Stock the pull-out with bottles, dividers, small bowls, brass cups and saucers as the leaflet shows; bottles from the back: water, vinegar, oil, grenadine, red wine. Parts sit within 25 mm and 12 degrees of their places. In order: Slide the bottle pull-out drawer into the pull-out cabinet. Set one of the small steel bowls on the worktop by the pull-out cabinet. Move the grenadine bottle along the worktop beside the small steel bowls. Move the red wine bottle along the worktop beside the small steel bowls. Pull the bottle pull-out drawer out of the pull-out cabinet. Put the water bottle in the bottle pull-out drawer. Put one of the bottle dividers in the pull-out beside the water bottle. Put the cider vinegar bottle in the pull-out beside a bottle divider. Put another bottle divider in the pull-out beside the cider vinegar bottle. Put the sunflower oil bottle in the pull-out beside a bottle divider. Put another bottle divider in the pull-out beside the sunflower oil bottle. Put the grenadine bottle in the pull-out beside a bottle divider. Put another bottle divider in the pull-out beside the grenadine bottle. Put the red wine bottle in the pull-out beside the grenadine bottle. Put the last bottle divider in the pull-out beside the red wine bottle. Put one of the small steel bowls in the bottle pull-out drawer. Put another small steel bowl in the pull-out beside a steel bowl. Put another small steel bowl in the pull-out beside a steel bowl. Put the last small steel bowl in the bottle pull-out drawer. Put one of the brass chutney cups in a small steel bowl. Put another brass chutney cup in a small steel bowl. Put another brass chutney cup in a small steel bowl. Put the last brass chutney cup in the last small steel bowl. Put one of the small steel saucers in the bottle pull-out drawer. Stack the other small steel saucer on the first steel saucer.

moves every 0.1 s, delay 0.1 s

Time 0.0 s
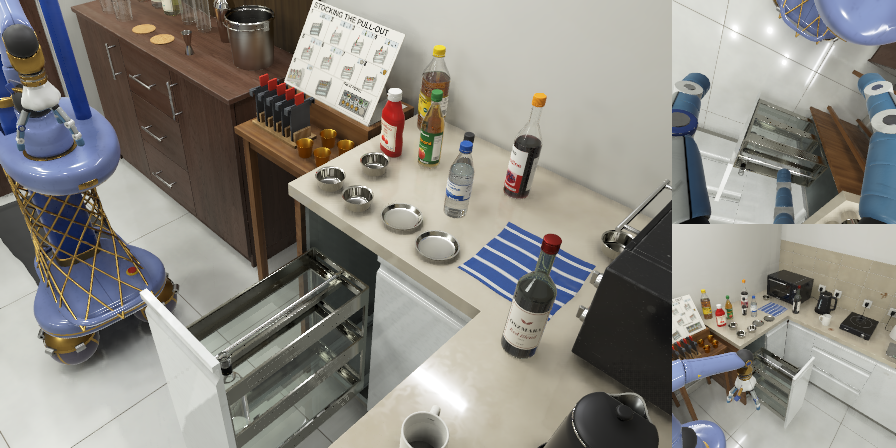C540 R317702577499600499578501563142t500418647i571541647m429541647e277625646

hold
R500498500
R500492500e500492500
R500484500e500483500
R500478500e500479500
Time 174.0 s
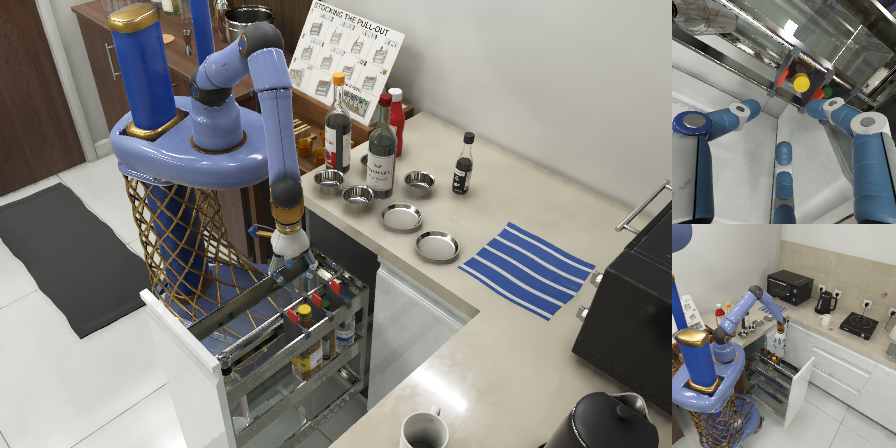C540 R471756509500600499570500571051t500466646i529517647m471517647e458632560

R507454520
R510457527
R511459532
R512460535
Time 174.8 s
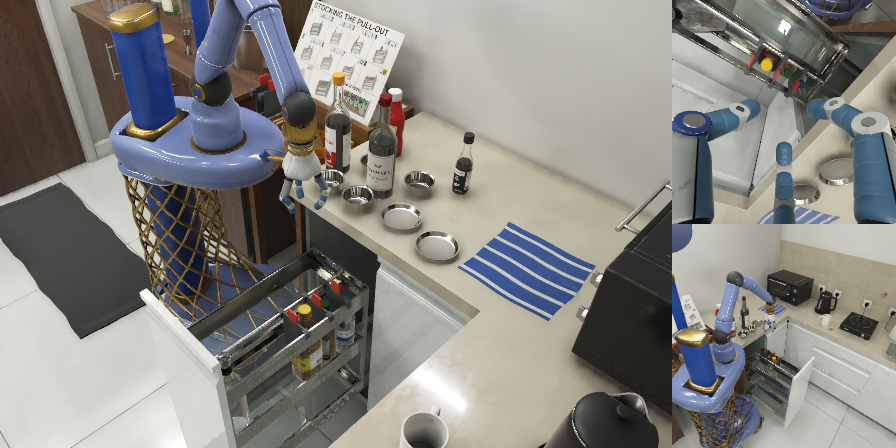C540 R480718533500600499570500571052t500466646i529517647m471517647e446608590

R513460536
R513461536
R513461536
R513461537
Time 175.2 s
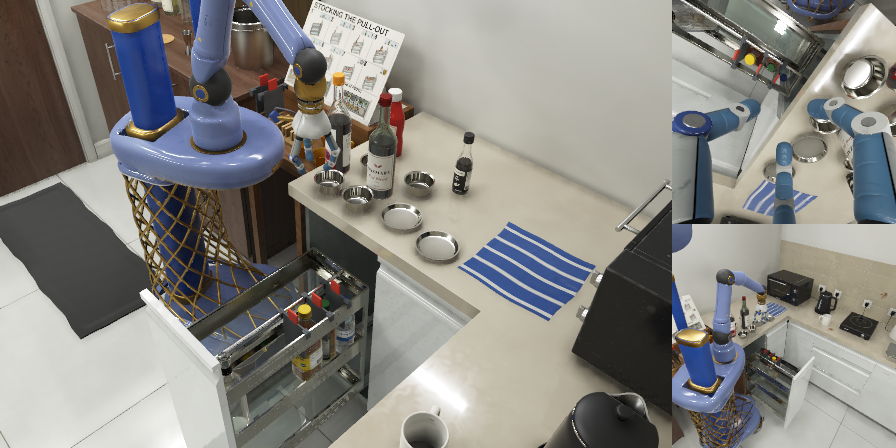C540 R485701548500600499571501571052t500466646i529517647m471517647e434603601

R514462538
R515464538
R515464538
R515464539
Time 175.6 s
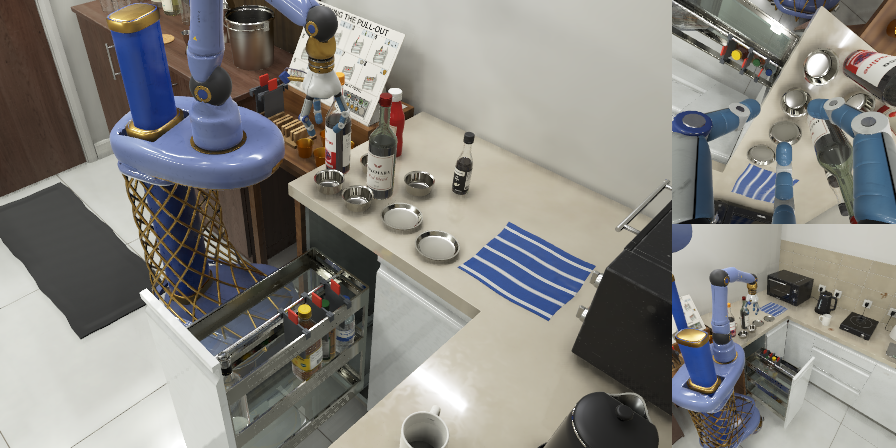C540 R491684564500600499571501571052t500466646i529517647m471517647e425601607

R514466541
R513470543
R510475545
R506482548
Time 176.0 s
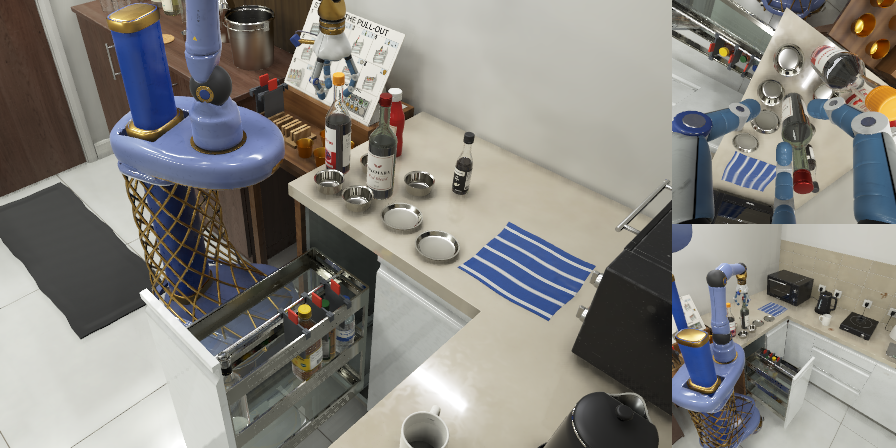C540 R497669582500600499571501571052t500466646i529517647m471517647e421600609

R503489547
R501496542
R500503532
R500506521
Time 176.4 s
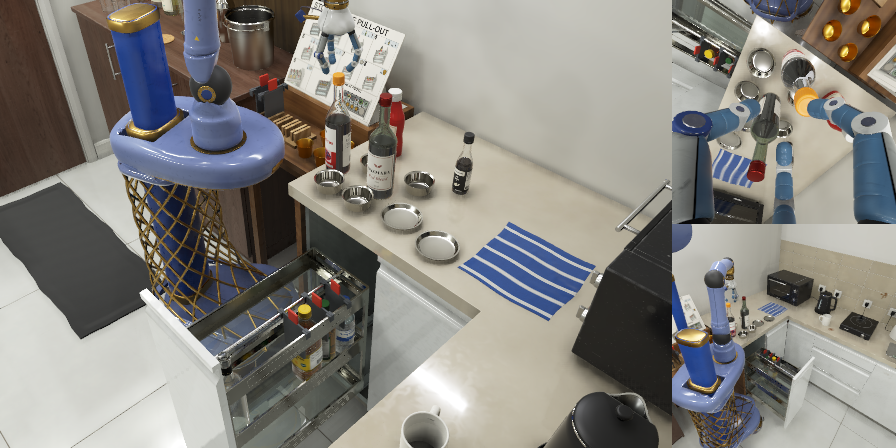C540 R499664602500600499571501571052t500466646i529517647m471517647e419600611

R500505511
hold
R500501500501500500500
hold
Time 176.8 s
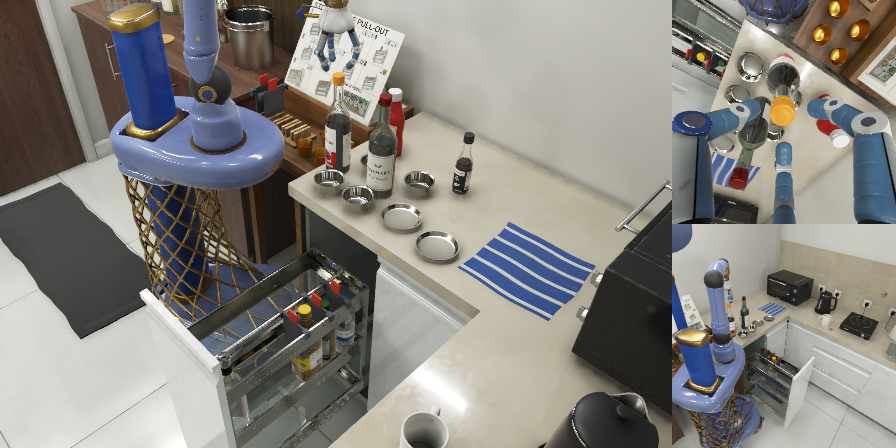C540 R499666608500600499571500571052t500466646i529517647m471517647e418600611

hold
R502505499
R504511498
R504518498
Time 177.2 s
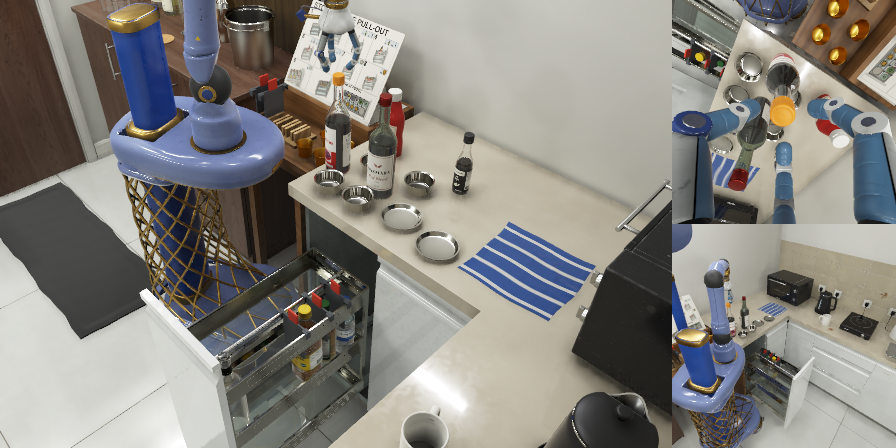C540 R500667608500600500571500571052t500466646i529517647m471517647e419600611

R503522498t500502500i497498500m502498500
R502520498t500508500i492495500m507496500
R501516499t500512500i489494500m510494500
R500510500t500512500i489494500m510494500
